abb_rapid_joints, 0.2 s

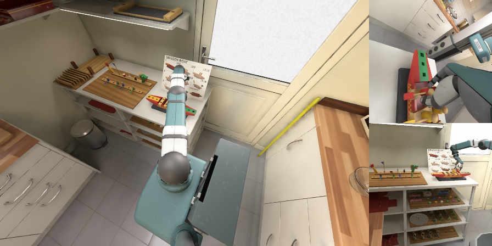R joints 65 83 27 104 156, 310 -535 917, 23 9 -97, -69 72 -10, 14, tips 15 26 124, 15 68 125, 7 43 70. Torso joints 730. Base. Head -65 55. Camera -29 107 1670, 24 -52 -82, -91 -42 0
MoveAbsJ [64.9,82.6,27.3,103.6,156.1], vmax, fine, tool0;
g_MoveTo 13.8;
Set_thumb [15.2,26.3,124.4];
Set_index [15.0,67.6,125.5];
Set_middle [6.7,42.7,69.8];
Set_torso [729.6];
Set_base [0.0,0.0,0.0];
Set_head [-65.0,55.1];

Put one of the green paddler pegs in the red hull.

MoveAbsJ [65.4,79.0,31.8,102.2,155.0], vmax, fine, tool0;
g_MoveTo 13.7;
Set_thumb [15.0,26.7,124.1];
Set_index [15.0,67.3,125.4];
Set_middle [5.9,43.4,73.2];
